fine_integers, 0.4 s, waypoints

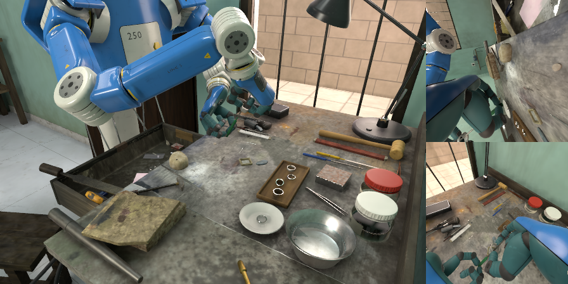R 572 -75 930, -57 22 -80, 78 45 -43, 9, tips 18 28 107, 18 59 108, 6 45 65. L 528 -78 849, 82 -13 -56, 15 99 0, 0, tips 18 -36 107, 19 -53 107, 6 -45 64. Base. Camera 924 -627 1208, -55 68 -49, 78 63 -1
57232,-7537,92972,-13767,-20860,1810,925,1756,2774,10666,1830,5940,10811,630,4458,6455,52798,-7770,84946,1670,21630,-912,0,1816,-3590,10671,1936,-5324,10743,648,-4481,6432,0,0,0

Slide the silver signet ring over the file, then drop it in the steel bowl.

61416,-7788,98941,-14231,-20947,1635,0,1739,2951,10541,1918,5419,10577,630,4460,6445,52797,-7765,84949,1668,21630,-917,0,1823,-3995,10471,1937,-5019,10523,647,-4489,6432,-1,-5,0
